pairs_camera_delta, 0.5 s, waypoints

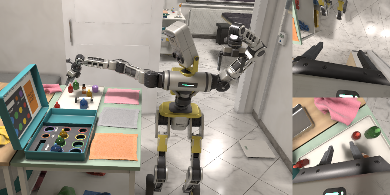R -553 -110 2103, -48 70 52, 32 -41 85, 52. L 446 -153 1555, -5 90 43, 100 5 1, 110. Base. Camera 955, 5 -90 -43

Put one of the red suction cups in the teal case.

R: position x=-13 y=-25 z=+70 rotation rx=-0.4 ry=+7.2 rz=+5.9 | L: position x=+0 y=+0 z=+0 | base forward=+0 left=+0 turn_left=+0.0
